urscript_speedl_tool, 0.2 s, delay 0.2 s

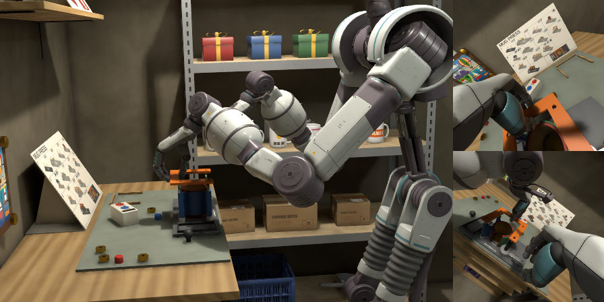R 1 405 1899, -1 100 0, -98 -1 -18, 24, tips 21 36 153, 34 80 155, 9 80 155. L -188 461 1741, 3 100 0, 99 -3 10, 22, tips 21 -37 153, 33 -79 154, 9 -79 154. Base. Camera 623, -1 22 98, 100 3 0

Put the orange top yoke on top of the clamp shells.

speedl(in_tool([0.000, 0.000, 0.000, 0.00, 0.00, 0.00]), a=5) # right
rq_move(204) # right
set_thumb([0.000, 0.000, 0.000]) # right
set_index([0.000, 0.000, 0.000]) # right
set_middle([0.000, 0.000, 0.000]) # right
speedl(in_tool([0.001, -0.003, 0.034, 0.00, 0.00, 0.00]), a=5) # left
rq_move(239) # left
set_thumb([0.000, 0.000, 0.000]) # left
set_index([0.000, 0.000, 0.000]) # left
set_middle([0.000, 0.000, 0.000]) # left
set_base([0.000, 0.000, 0.00])
